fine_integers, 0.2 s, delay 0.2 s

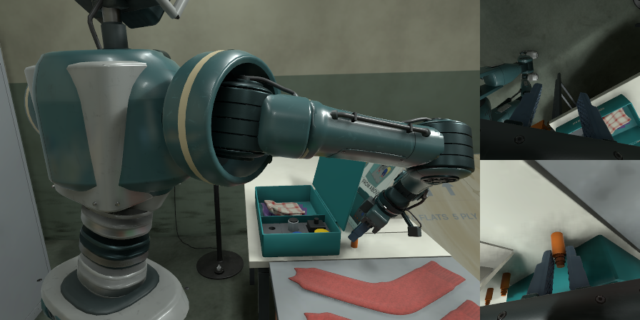R 520 -266 858, 1 57 -82, -100 -1 -1, 18. L 332 267 1125, 0 0 -100, 99 -17 0, 50. Base. Camera -284 -481 1309, 77 58 -28, 60 -80 -3
52014,-26573,85846,-18836,18599,5753,1832,33155,26684,112498,-23975,-20263,-62,4989,0,0,0

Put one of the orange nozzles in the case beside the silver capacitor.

52019,-26949,86399,-18829,18619,5728,1133,33152,26684,112499,-23975,-20263,-62,4989,0,15,-1
